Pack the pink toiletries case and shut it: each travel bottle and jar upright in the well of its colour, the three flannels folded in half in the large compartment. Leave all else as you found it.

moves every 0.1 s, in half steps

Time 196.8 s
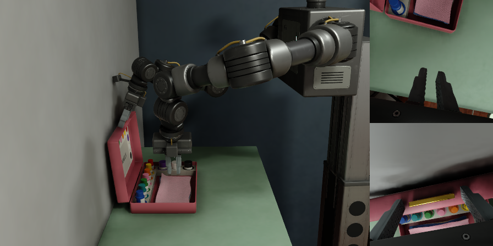C517 R442611614458591502504500600088e529583652 L491628537501597525600500496016e537539486

hold
R500498500500500500497
hold
R501500502500500500497
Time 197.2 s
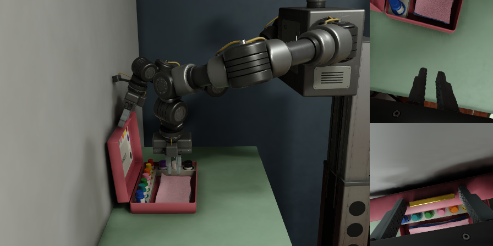C517 R442611614458591502504500600082e529582652 L491628537501597525600500496016e537539486

hold
R501500502500500500497
hold
R500500500500500500497
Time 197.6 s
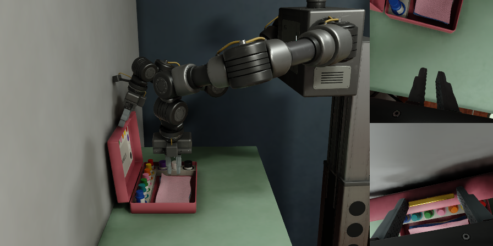C517 R442611614458591502504500600076e529583652 L491628537501597525600500496016e537539486

hold
R500500500500500500497
hold
R500498500500500500497
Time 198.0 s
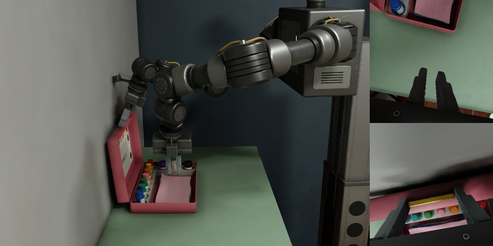C517 R442611614458591502504500600070e529583652 L491628537501597525600500496016e537539486

hold
R502500499500500500497
hold
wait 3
R504500499
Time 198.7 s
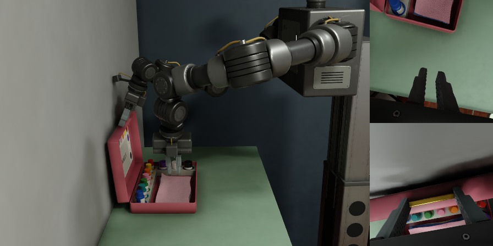C517 R442611614458591502504500600070e529583652 L491628537501597525600500496016e537539486

R510500500501500502500
R519498499499500503500
R526498499501500504500
R533498499501500504500
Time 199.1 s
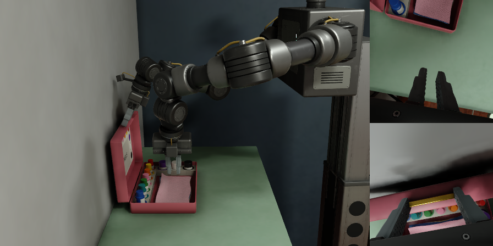C517 R446610614456590502504500600070e532587653 L491628537501597525600500496016e537539486

R539498497499500506500
R544498497499500506500
R544500497500500507500
R542502498500500507500
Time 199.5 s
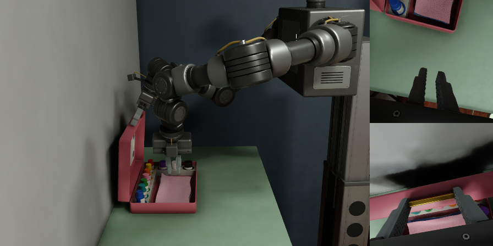C517 R454610614451587502504500600070e537595656 L491628537501597525600500496016e537539486

R542504498499500506500
R542504498501500504500
R542506498501500504500
R542508498500500507500
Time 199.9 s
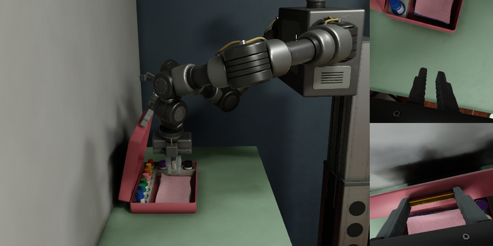C517 R463611613447585502504500600070e542601660 L491628537501597525600500496016e537539486

R540508499500500507500
R540510499499500506500
R540512499499500506500
R540514499499500506500
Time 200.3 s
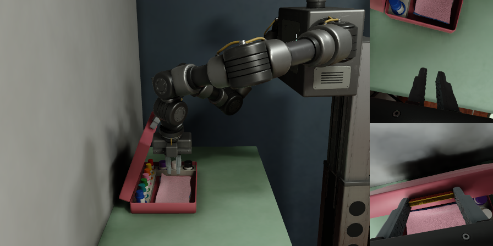C517 R472613613442582502504500600070e545605666 L491628537501597525600500496016e537539486

R540516499500500507500
R538516499502500506500
R538518499501500504500
R538520499499500506500
